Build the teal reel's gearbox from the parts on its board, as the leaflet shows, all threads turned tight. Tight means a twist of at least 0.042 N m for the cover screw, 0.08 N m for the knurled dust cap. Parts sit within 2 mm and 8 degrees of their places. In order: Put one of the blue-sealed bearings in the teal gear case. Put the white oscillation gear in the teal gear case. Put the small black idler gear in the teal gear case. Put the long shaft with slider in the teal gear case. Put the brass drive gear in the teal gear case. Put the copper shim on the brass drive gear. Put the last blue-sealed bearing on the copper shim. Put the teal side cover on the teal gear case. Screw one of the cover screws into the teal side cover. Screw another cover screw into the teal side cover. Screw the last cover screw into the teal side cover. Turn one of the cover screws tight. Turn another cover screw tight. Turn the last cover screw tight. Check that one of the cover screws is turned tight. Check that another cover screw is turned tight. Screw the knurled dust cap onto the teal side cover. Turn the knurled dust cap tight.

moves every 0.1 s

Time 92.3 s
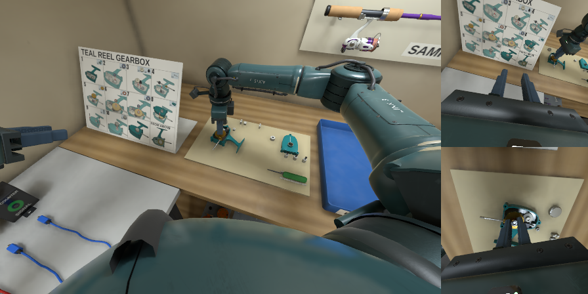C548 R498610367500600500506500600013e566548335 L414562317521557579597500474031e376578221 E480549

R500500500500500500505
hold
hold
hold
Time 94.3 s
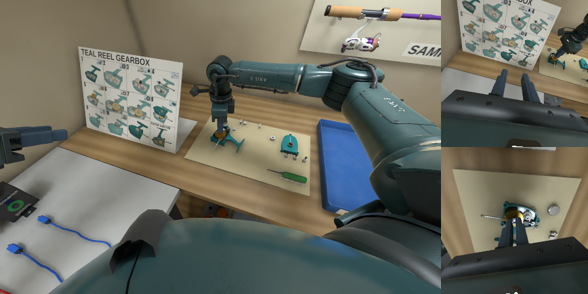C548 R499608367500600500506500600008e567547335 L414562317521557579597500474031e376578221 E480549

R500504500
R500505500
R500506500
R500508499
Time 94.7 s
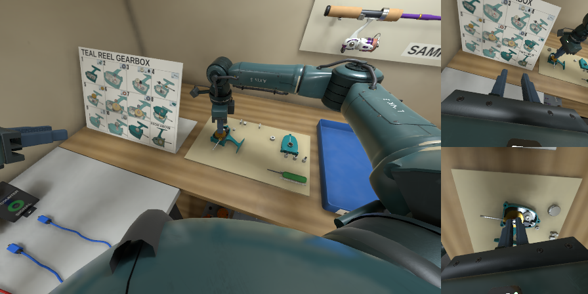C548 R502608366500600500506500600008e570547333 L417561316522557579596500474031e379577221 E480549

R501511499
R501512499
R501515499
R502516498
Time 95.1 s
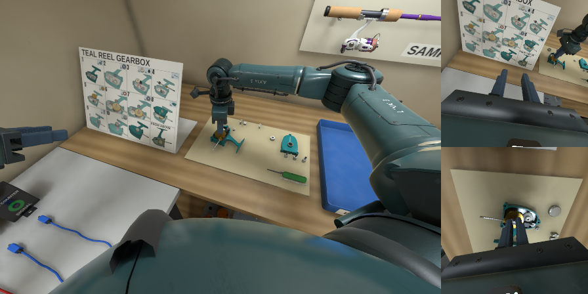C548 R502609366499600501506499600008e570547334 L417561316522557579596500474031e379577221 E480549

R502517498
hold
R502515498
hold
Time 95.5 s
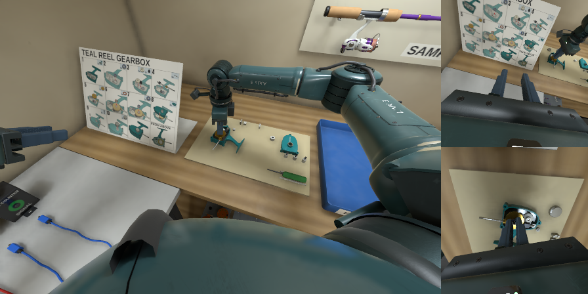C548 R502610366499600501506499600008e570548334 L417561316522557579596500474031e379577221 E480549

hold
R502509499
R501502500
R501496500
R500491500500500500510
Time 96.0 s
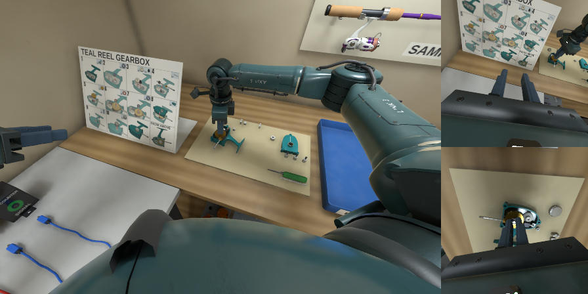C548 R499609367500600500506500600008e567548335 L414562317521557579597500474031e376578221 E480549

R499491500
hold
R500500500
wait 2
R502495500
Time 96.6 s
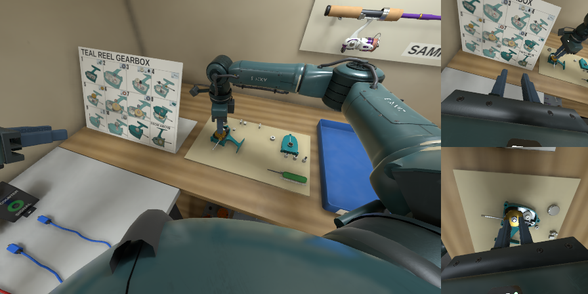C548 R499608367500600500506500600018e567547335 L414562317521557579597500474031e376578221 E480549

R505490499501501501500
R515486496503504504500
R527488493505508507503
R542494490507511511500
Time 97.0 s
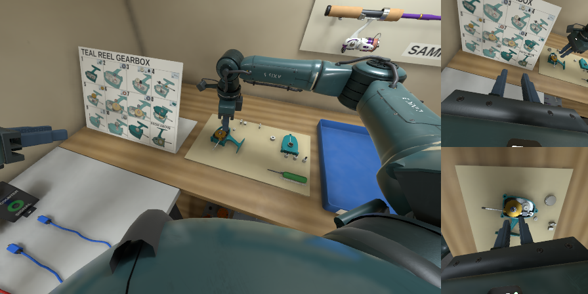C548 R505603365495600505512496599021e577545332 L414562317522557579597500474031e377578221 E480549

R552500487509513515500
R557502486509515517500
R558502485508515517504
R558502486507514517500
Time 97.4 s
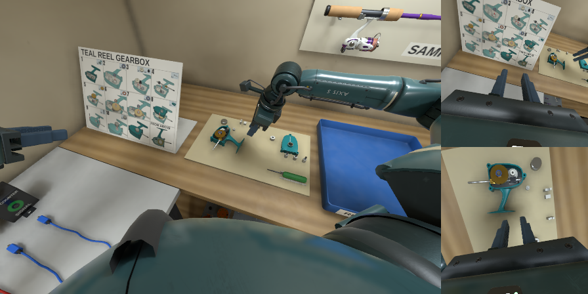C548 R528603360474594521534488593025e608546312 L414562317522557579597500474031e376578221 E480549

R558502486507514518503
R558501486506514519500
R557502485505513520500
R553504487504511518500e518482436
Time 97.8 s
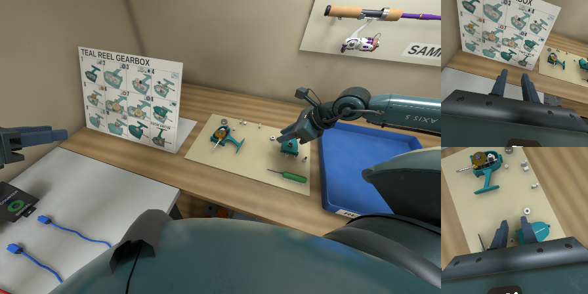C548 R553604353455582536555493583028e626537280 L414562317522557579597500474031e376578221 E480549

R545505491504510515500
R530507495503507511500
R517508497501503505500
R506505499500501502500
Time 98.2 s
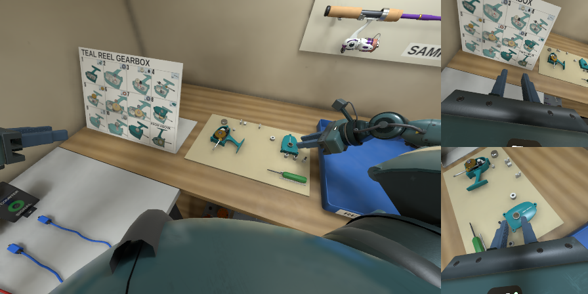C549 R570606349447572544564500577028e631534264 L417561316522557579596500473031e379577221 E480549

hold
hold
hold
R497502502
R494504505
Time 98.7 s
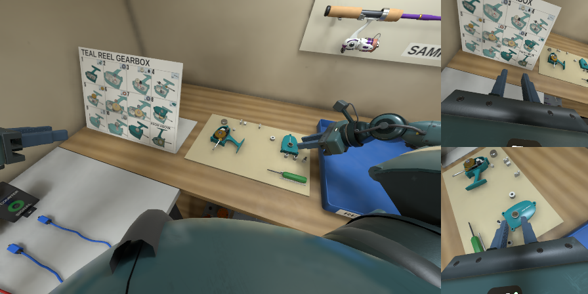C549 R570606349447572545564500576028e631534264 L417561316522557579596500474031e379577221 E480549

R491508508500499500500
R489510511500499500497
R489512511
R491511509
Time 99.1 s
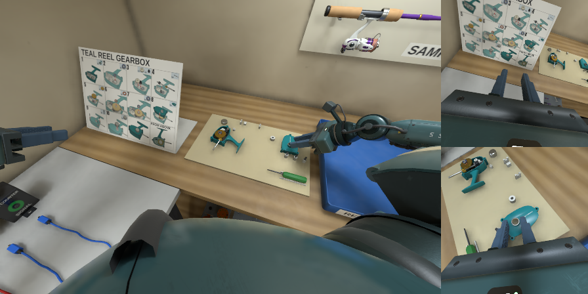C549 R565610353446572544564500577025e630536272 L417561316522557579596500474031e379577220 E480549

R494508505
R497505502
R499503501
hold
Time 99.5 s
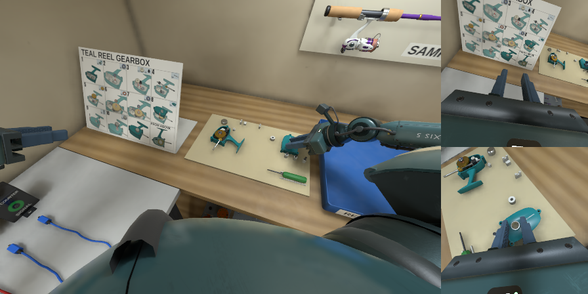C549 R564613354446572544564500577025e629537275 L417561316522557579596500474031e379577220 E480549

R500500500
R500500500500500499475
hold
hold
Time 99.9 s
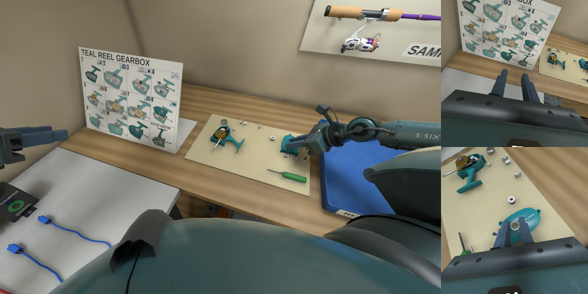C549 R564613355447572544564500577019e629537275 L417561316522557579596500474031e379577221 E480549

hold
hold
hold
R500493499
R499486500
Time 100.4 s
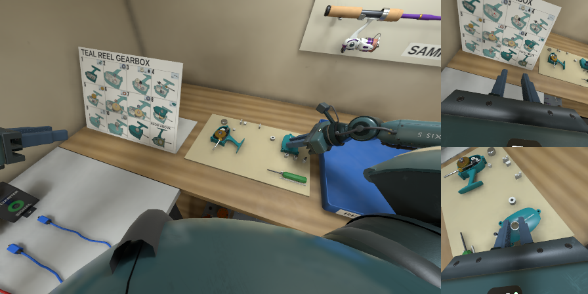C549 R564611354447572544564500577018e629536275 L417561316522557579596500474031e379577220 E480549

R492479501
R482475502500502500500
R465479503500503500500
R451487504500504500500
